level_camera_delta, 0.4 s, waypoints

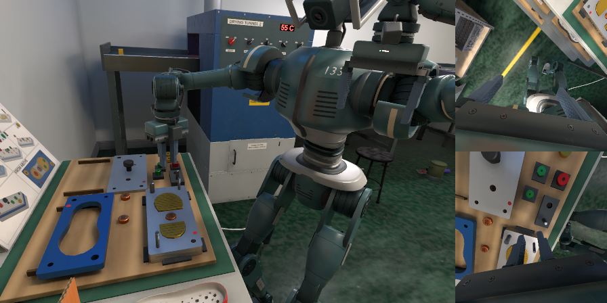R -149 336 679, 0 100 0, 67 0 74, 25. L 289 111 501, 0 100 0, -70 0 71, 110. Base. Camera 444, 3 40 92, 100 -6 0

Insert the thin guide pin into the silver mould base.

R519518533501501499500 L500500500 B500500500
